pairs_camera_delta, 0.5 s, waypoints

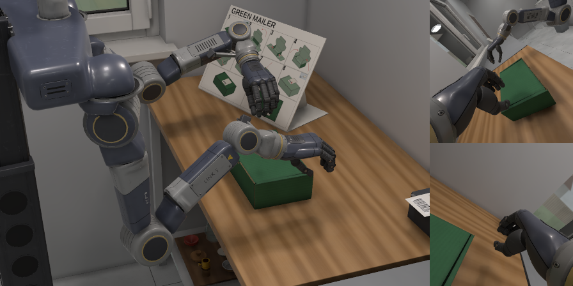R 242 58 1578, 45 67 60, 84 -54 -3, 23, tips 15 28 124, 21 66 125, 4 67 125, -12 67 122, -27 69 109. L 116 -87 1806, 12 98 15, -31 -11 95, 34, tips 15 -23 124, 21 -71 126, 4 -71 125, -13 -72 122, -27 -74 109. Base. Camera 1769, 0 -87 -50

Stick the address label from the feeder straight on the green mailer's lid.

R: position x=+163 y=+50 z=-101 rotation rx=+5.9 ry=+9.2 rz=-13.3 grip=+1 thumb thumb_x=+0 thumb_y=+0 thumb_z=+0 index index_x=+0 index_y=+0 index_z=+0 middle middle_x=+0 middle_y=+0 middle_z=+0 ring ring_x=+0 ring_y=+0 ring_z=+0 little little_x=+0 little_y=+0 little_z=+0 | L: position x=+36 y=-2 z=-41 rotation rx=+14.6 ry=-7.2 rz=+7.6 grip=-1 thumb thumb_x=+0 thumb_y=+0 thumb_z=+0 index index_x=+0 index_y=+0 index_z=+0 middle middle_x=+0 middle_y=+0 middle_z=+0 ring ring_x=+0 ring_y=+1 ring_z=+0 little little_x=+0 little_y=+0 little_z=+0 | base forward=+0 left=+0 turn_left=+0.0
